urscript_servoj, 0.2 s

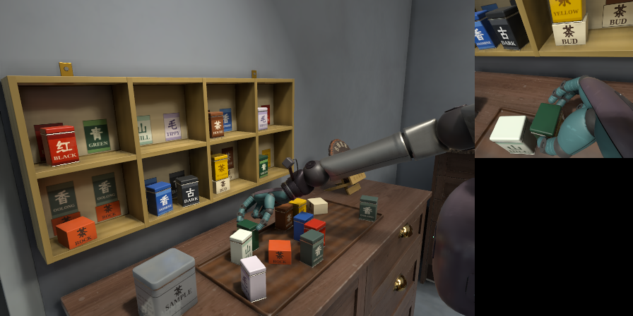R joints 68 101 68 80 -35 26 -15, 614 -66 879, 0 73 -68, 100 0 0, 54, tips 15 12 124, 24 81 126, 6 81 125, -10 41 66, -21 40 59. Torso joints 797. Base. Camera 99 472 1241, 70 -68 -22, -70 -71 -4
servoj([1.1799, 1.7542, 1.1836, 1.4035, -0.6098, 0.4600, -0.2642])
rq_move(111)
set_thumb([0.015, 0.012, 0.124])
set_index([0.024, 0.081, 0.126])
set_middle([0.006, 0.081, 0.125])
set_ring([-0.010, 0.041, 0.066])
set_little([-0.021, 0.040, 0.059])
set_torso([0.797])
set_base([0.000, 0.000, 0.0000])

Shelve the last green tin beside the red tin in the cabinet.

servoj([1.1748, 1.7746, 1.1787, 1.3906, -0.6133, 0.4540, -0.2784])
rq_move(162)
set_thumb([0.015, 0.017, 0.124])
set_index([0.024, 0.078, 0.126])
set_middle([0.006, 0.079, 0.125])
